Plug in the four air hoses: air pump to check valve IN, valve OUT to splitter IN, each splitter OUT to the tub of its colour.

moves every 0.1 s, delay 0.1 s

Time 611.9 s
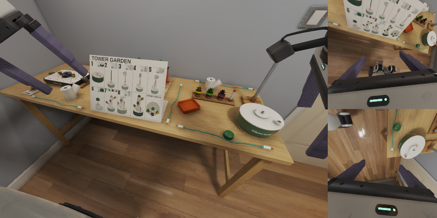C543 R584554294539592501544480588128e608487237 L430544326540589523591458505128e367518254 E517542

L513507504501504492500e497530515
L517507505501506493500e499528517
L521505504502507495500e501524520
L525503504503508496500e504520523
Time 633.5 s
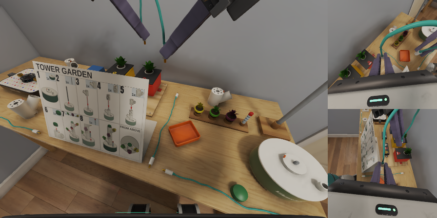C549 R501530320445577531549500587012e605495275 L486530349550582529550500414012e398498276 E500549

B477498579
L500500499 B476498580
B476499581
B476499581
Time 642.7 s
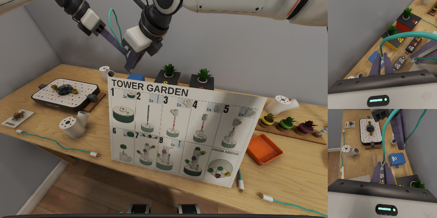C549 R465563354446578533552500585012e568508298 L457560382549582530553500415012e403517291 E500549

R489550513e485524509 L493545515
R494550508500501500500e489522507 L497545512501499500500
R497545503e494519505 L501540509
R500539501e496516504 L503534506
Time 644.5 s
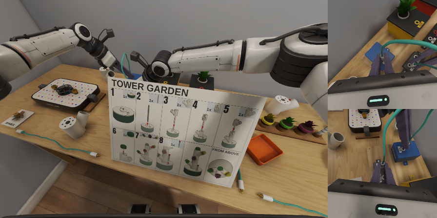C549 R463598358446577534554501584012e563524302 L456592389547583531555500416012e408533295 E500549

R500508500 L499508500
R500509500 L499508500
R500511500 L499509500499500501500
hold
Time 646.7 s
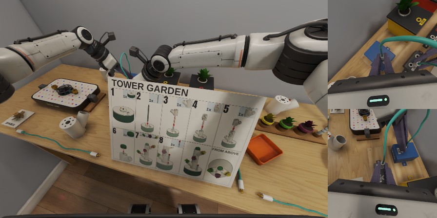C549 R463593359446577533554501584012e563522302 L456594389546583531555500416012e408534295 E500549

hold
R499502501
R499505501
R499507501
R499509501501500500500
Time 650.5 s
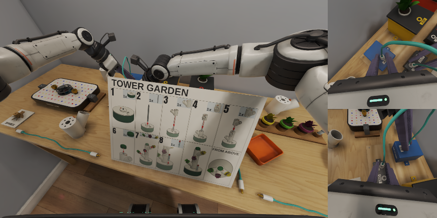C549 R462600359446577534554501584024e562526302 L456594389546583531555501417024e407533295 E500549

R502497499 L498497498499500499500
R504491497 L495490496
R508484495 L491483493500501501500
R515477495 L487477490500503503500
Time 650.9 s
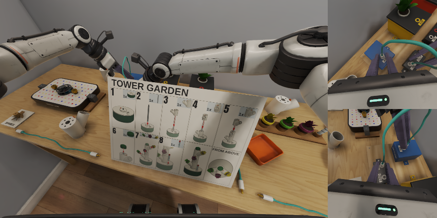C549 R464596358445577534554501584024e565523302 L454590387546583531555500416024e405531293 E500549

R523471494498500499500 L481469486499504506500
R530469492497499499500 L478465481499505509500
R537471491497499499500e534483489 L477466476499507511500
R542475489496500498500 L478472471498508513500e488474486
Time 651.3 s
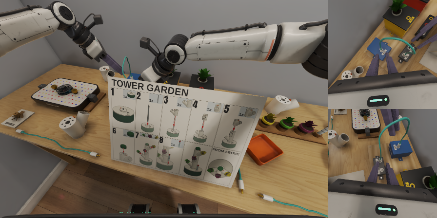C549 R477583355446578532553503584024e578516298 L445576379538589527548506412024e399522289 E500549

R545481486496500498500 L480481464498508515500e485475484
R547487483496500498500 L485489457498509515500e481480480
R549492481496500498500 L489499451497509515500e479486477
R549494479496500498500 L491505447497509515500e480490478
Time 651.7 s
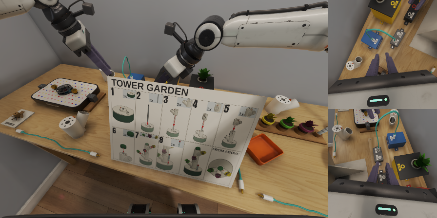C549 R497576348448581528554506584024e596512290 L438570361520596521534513407024e390513280 E500549

R550496478495500498500 L492507446498509515500e481492478
R550496478495500498507 L492506446498509514507e484493480
R550496478495500498500 L492506446497508514500e487494482
R547495479496500498500 L492506448497508514500e490495485
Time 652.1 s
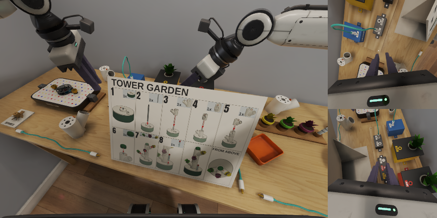C549 R519574338450584523554510583026e613513278 L434573337501598517518517403030e383510270 E500549

R542496482496500498500 L494505454497508513500e493495488
R534497486497500498500 L495505463498506510500e496496492
R524499490497499498500 L497504475498504507500
R514500494 L498502486498502504500
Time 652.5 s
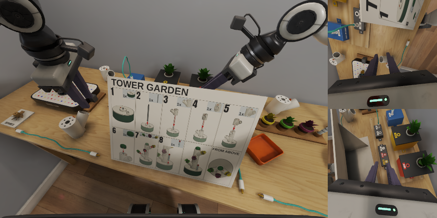C549 R534572332452586519554512583031e622516268 L432574321487598516506517402031e380508266 E500549

R506500498 L499501494
L500501498
R500500500
hold
hold
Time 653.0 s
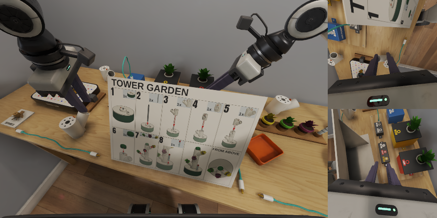C549 R536572331453586518554512583031e623516267 L432575319486598515506516401031e380508266 E500549

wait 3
R500499500 L500499500
R500494500e500495500 L500494500e500494500
R500487500e500488500 L500487500e500486500
R500481500e500481500 L500481500e500480500
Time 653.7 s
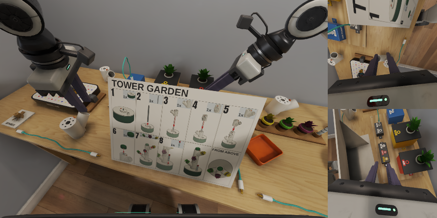C549 R536572331453586518554512583031e623516267 L432574319486598515506516401031e380508266 E500549

R500476499e500478499 L500476500e500478500
R500473500e500477499 L500473500e500477499
R500477500e500479500 L500476500e500479500
R500479500e500479500 L500479500e500479500
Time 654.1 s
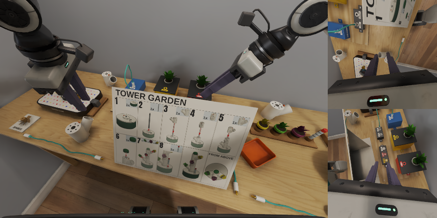C549 R536570331453586518554512583031e623516268 L432573319486598515506516401031e380507266 E500549

R500480500e500479500 L500480500e500479500
R500479500e500479500 L500480500e500479500
R500480500e500480500 L500480500e500480500
R500480500e500480500 L500480500e500480500
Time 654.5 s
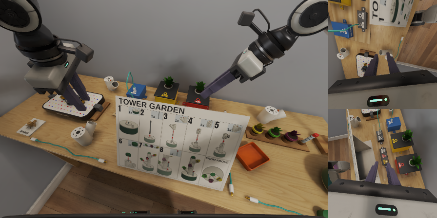C549 R536570331453586518554512583031e623515267 L432573319486598515506516401031e380507266 E500549

R500480500e500480500 L500480500e500480500
R500483500e500481500 L500483500e500481500
R500490500e501484500 L500489500e500484501
hold
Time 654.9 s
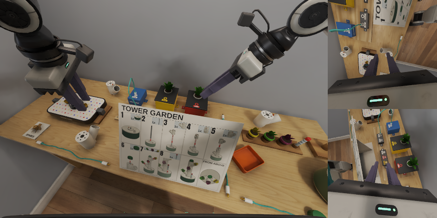C549 R536572331453586518554512583031e623516268 L432574319486598515506516401031e380508266 E500549

R500500500
L500501500
hold
hold
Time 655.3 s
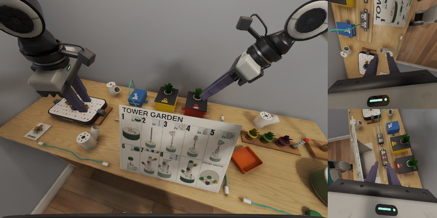C549 R536572331453586518554512583031e623516267 L432575319486598515506516401031e380508266 E500549

B500500502
B500500513
B500500531
B500500547
R498500500 L498500500 B500500556
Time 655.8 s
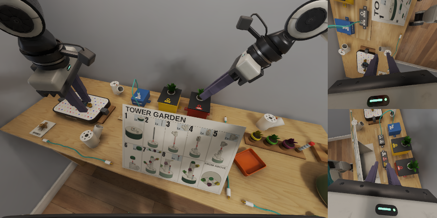C549 R536572331453586518554512583031e621516270 L432575319486598515506516401031e379508263 E500549

B500500558
B500500554
B500500542
B500500524
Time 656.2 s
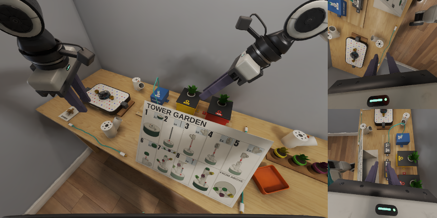C549 R536572331453586518554512583031e622516269 L432575319486598515506516401031e379508264 E500549

hold
R502500500 L502500500
hold
hold
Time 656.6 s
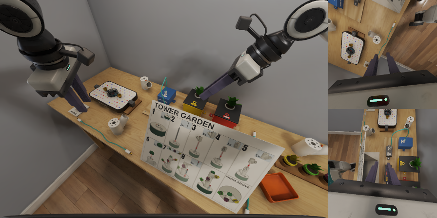C549 R536572331453586518554512583031e623516267 L432575319486598515506516401031e380508266 E500549

hold
hold
hold
R498495499 L496504502500501501500
R495491498 L490509505500502503497
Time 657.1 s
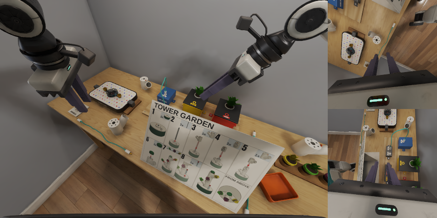C549 R536572331453586518554512583031e623516268 L432575319486598515505516401031e380508266 E500549

R489489495501500499500 L482515509500503506500
R481490491501501499500 L476521513501505508500
R470493488 L470526516501506510500
R461498486501501500500e483485514 L465530518501507512500
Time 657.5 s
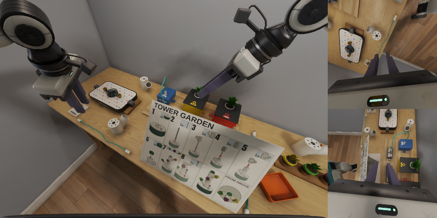C549 R529568328454586519555511583031e619512270 L423583324477596516498516401028e379512267 E500549

R456503485502501499500e479483517 L463532520501507513500
R454506483e473483520 L463532520501507513500
R452507483501501500500e469483521 L463532520501508513500
R452508483501501500500e465483521 L463532520501508513500e499518506
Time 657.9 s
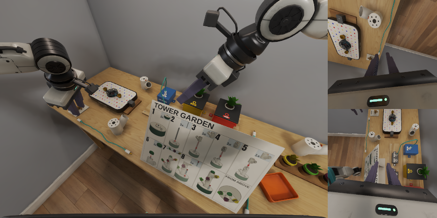C549 R510569321455587522556508582031e608504279 L407597332461590520484515402028e380517270 E500549

R453508483501501500500 L463531520502508513500e499522506
R453508482502501500500 L463532521502508512500e499524505
R452507482 L464531521501508512500e501524506
R453508483501500500500 L465531520501508513500e502525506
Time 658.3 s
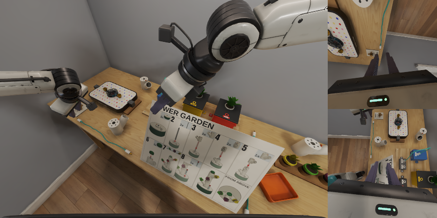C549 R489573313456587525558506582031e588497287 L390611341447581526470511405028e380528273 E500549

R455509484501501499500 L472530517502508513500e504524507
R459513484501501499500 L480529513502507512500
R467519485502501500500 L493526507502507512500
R477527486 L505523502501507511500e511525510
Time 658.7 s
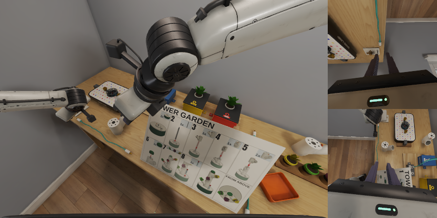C549 R470577306458587527559504581031e567494291 L379623347436569533458505409028e383536277 E500549

R488537487501500500500 L513518497501506509500e510522508
R495544489501501500500 L515513494501504507500
R500546491501501500500 L512508496
R502543492501501499500 L506504498500501502500
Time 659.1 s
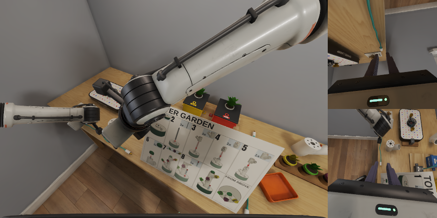C549 R465595300459586529560502580031e556501295 L385632346431560539451500413028e388544281 E500549

R502535493 L502501499
R501525494501500500500e490515505
R501515497e495509503
R501507499
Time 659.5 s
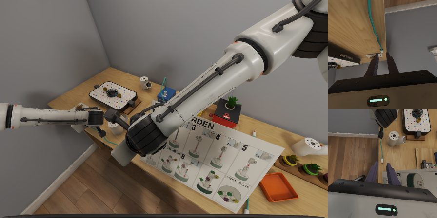C549 R466609297460586530560500580031e551508298 L385632346430560540450500413028e388544281 E500549

hold
hold
hold
hold
L497502502
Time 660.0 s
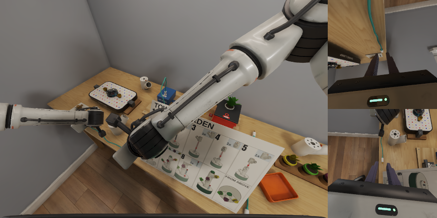C549 R466610297460586530560500580031e551509298 L385632346430560540451500413028e388544281 E500549

L494505504
L490509507
L487512509e499510497
L484514510e498514495
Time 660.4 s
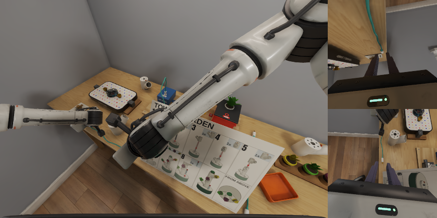C549 R466610297460586530560500580031e551509298 L381636348430560540451500413028e388547281 E500549

L482515510
L486512509
L491508506
L494505504
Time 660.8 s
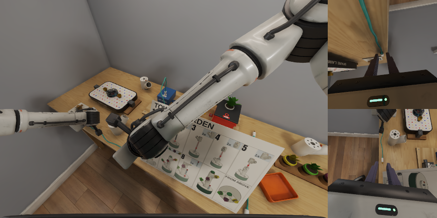C549 R466610297460586530560500580031e551509298 L375641352430560539451500413028e389551280 E500549

L497503502
L499501501
hold
L500500500500500500472
L500500500
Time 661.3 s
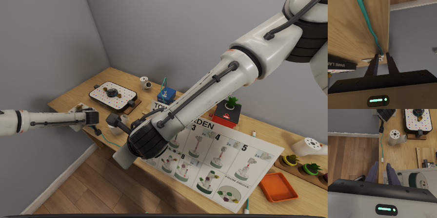C549 R466610297460586530560500580031e551509298 L374642353430560540451500413028e389551280 E500549

hold
hold
hold
hold
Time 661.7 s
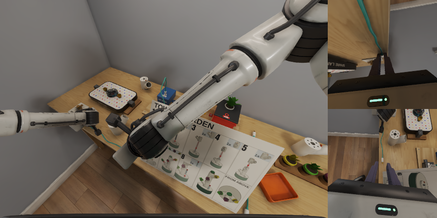C549 R466610297460586530560500580031e551509298 L374642353430560540451500413013e389551280 E500549

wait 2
L500498500
L499492501499500499500
L499484502499500498500
L499474502498501496500
L499467502497501495500
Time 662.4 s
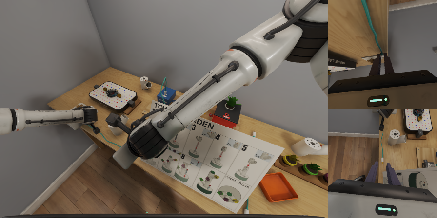C549 R466610297460586530560500580031e551509298 L374637353432562539450500413013e385547278 E500549

L502461502497500494500
L505459500496500493500
R500501500 L510458497494501491500e488474488
L515459494493501490500
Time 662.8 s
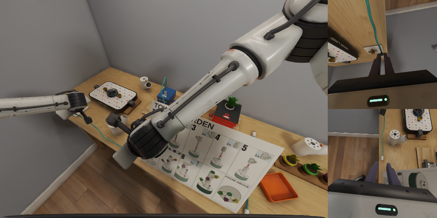C549 R466610297459586530560500580031e551509298 L375620353439571536449500414012e379536272 E500549

R499502501 L519460493493501489500
R498504502 L521463491493501488500
R497505502 L524464490492501488500
R497507502 L527465489491502487500
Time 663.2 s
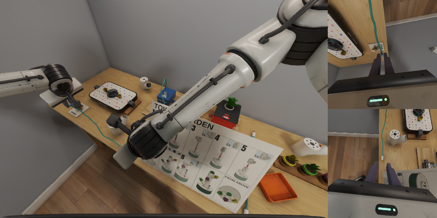C549 R465612298460586530560500580031e550511298 L384603350453583529448501415012e376529268 E500549

R497508503 L530467489490503486500
R497508503 L531469488490503486500
R496508503 L531472488490503486500
R496508503 L530475488491503487500e506487504
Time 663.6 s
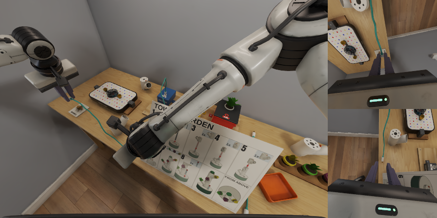C549 R464616299460586530560500580031e549514299 L397588345473595518444500417012e377524268 E500549

R496508504 L529478488492502489500
R496508503 L528481487493502491500
R496508503 L526486487494502492500
R496509503 L524490486494502493500
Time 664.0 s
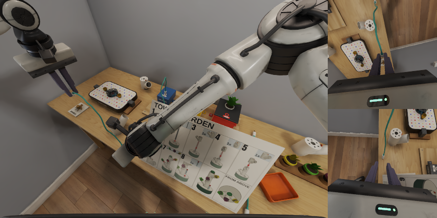C549 R462618301460586530560500580031e547517299 L410578339489599508440500420012e379520270 E500549

R497508504 L523492486495502493500
R497506503e493503499 L520494487496501494500
R497505501 L515496489497500496500
R498503501 L511498492498500498500
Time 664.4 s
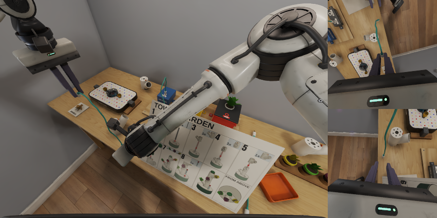C549 R460622302460586530560500580031e545519299 L419575334498600502439500421012e379519270 E500549

R500502501 L506499496499500499500
R500501501 L503500499499500499500
L500500500
hold
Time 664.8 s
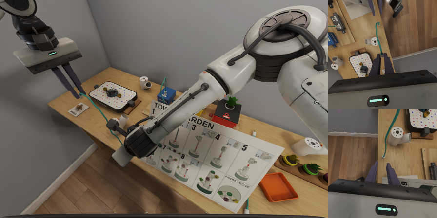C549 R460622302460586530560500580031e545519300 L422575332500600500439500421012e380519271 E500549

hold
hold
R497502502500502500500
R494505505499504500500
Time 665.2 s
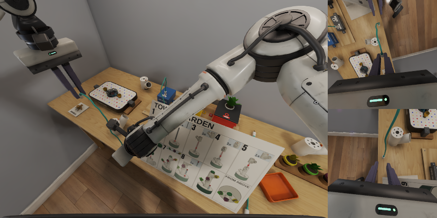C549 R460622302460586530560500580031e544520300 L421575332500600500439500421012e380519271 E500549

R490510508498505499500e492516501
R487515511498506499500e495527503
R485520513498506500500e496538503
R485522513498506500500e496541501 Le500498499
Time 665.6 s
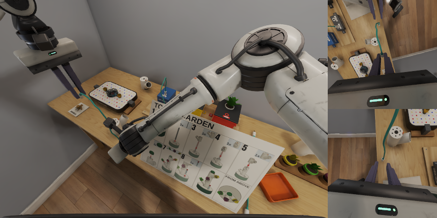C549 R455628306463588531567502574031e542531300 L421575332500600500439500421012e380519271 E500549

R488522511499504500500e497536499
R491519508e497526498
R494513506e498517498
R496509503e499514498
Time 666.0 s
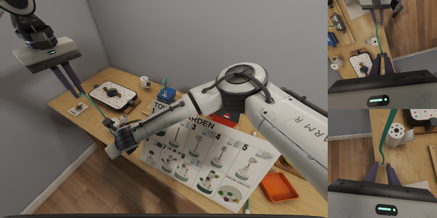C549 R450636311465588531570503571031e540543299 L421574332500600500439500421012e380518270 E500549

R498505501e503512499
R499502501e502510499
hold
R500500500
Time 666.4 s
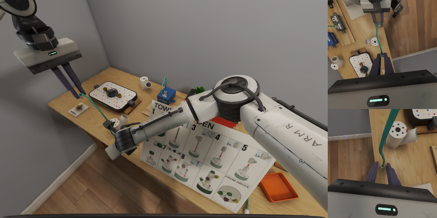C549 R449639311465588531570503571031e540547299 L421575332500600500439500421012e380519271 E500549

hold
R500500500500500500469
hold
hold
hold
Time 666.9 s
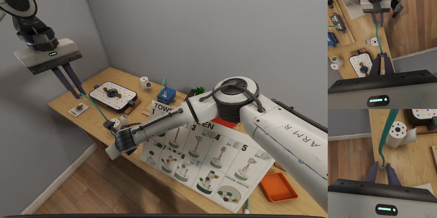C549 R449639311465588531570503571031e540547299 L421575332500600500439500421012e380519271 E500549

hold
hold
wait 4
R500497500 L502500500
R501492499 L505501501
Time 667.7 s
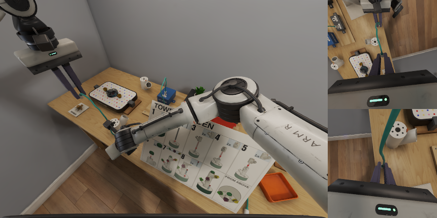C549 R449639311465588531570503571012e540547299 L422575332500600500439500421012e380519271 E500549

R502482498 L510502503
R502472496 L514503504500499499500
R502461494e507474504 L520504506500497498500
R502453493e507469504 L525505507500496497500
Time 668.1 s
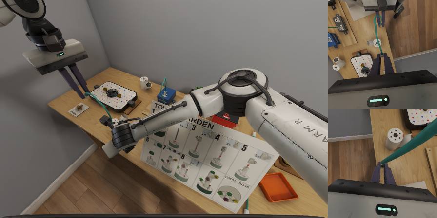C549 R450627310464588532570503571012e543540301 L428576334501600500440501420012e383519274 E500549

R503448493e509466502 L527506508499495496500
R503447493500499500500e507467500 L528506508499493495500
R503447493e509470499 L528506508500493495500
R503447493e507470497 L529506508500493494500
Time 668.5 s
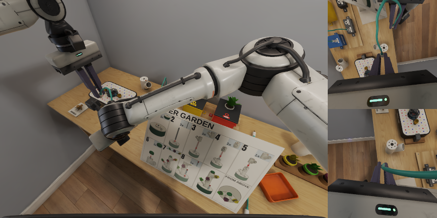C549 R451603306464588531570503572012e547525301 L440579338508600499448503415012e388519280 E500549

R507450495500499500500 L529506508499492494500
R512455498 L528505509499492495500
R521463504 L529505509500493495500
R530471509 L529506508500493495500
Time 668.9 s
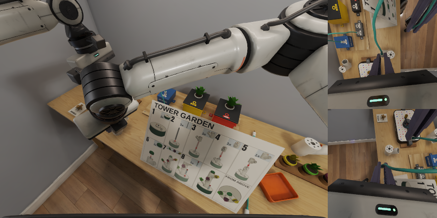C549 R457583306464588531569503572012e555515300 L453581341516599499459506409012e393521285 E500549

R539479514501499500500 L528506508499493495500
R546484518e549494495 L528506509499493494500e513502509
R548487520e551495491 L529505509500492494500
R548487519500499499500 L528505508500492495500
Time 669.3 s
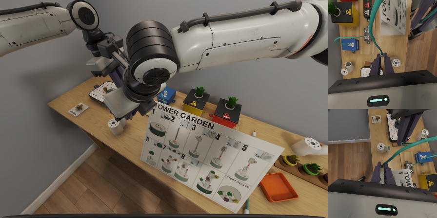C549 R476575313463587532568502573012e576512298 L465584345524597500470508405012e399522289 E500549

R549487519 L528505508499493495500
R549487519 L528506509499493495500
R549487520 L528506509500492495500
R548487520500499500500 L528506509500492494500
